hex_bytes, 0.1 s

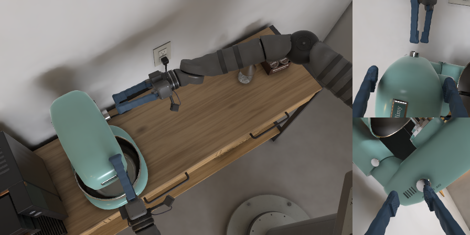R -170 900 425, -91 7 -41, 31 -54 -78, 48. L -161 900 231, -41 -11 91, -5 99 9, 124. Camera 1255, 1 92 39, 100 -1 0

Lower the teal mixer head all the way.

8058448057958057D79CD7FD8157F181880D80F000
